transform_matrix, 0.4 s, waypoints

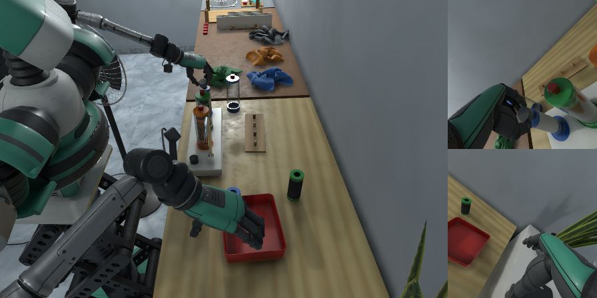R 421 -251 304, 0 0 -100, 100 0 0, 96, tips 15 -12 123, 21 106 124, 4 106 125, -13 107 122, -28 104 102. L 329 507 200, 16 23 -96, -98 -10 -19, 27, tips 15 -26 124, 21 -68 126, 4 -67 125, -12 -61 122, -27 -63 109. Base. Camera 440 -583 806, -3 75 -66, 100 0 -4
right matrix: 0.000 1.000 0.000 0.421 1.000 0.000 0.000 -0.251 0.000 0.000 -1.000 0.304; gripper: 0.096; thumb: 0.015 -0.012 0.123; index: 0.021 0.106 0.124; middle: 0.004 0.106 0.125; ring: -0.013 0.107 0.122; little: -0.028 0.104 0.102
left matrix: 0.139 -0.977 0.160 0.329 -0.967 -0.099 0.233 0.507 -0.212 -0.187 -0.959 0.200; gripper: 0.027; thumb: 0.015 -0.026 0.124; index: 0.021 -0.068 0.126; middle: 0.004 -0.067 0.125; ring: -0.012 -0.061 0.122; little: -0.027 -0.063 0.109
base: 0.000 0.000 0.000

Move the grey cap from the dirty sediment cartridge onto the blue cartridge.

left matrix: 0.131 -0.984 0.123 0.333 -0.976 -0.106 0.189 0.514 -0.173 -0.145 -0.974 0.199; gripper: 0.012; thumb: 0.014 -0.034 0.122; index: 0.021 -0.062 0.124; middle: 0.004 -0.065 0.125; ring: -0.012 -0.062 0.122; little: -0.028 -0.065 0.109
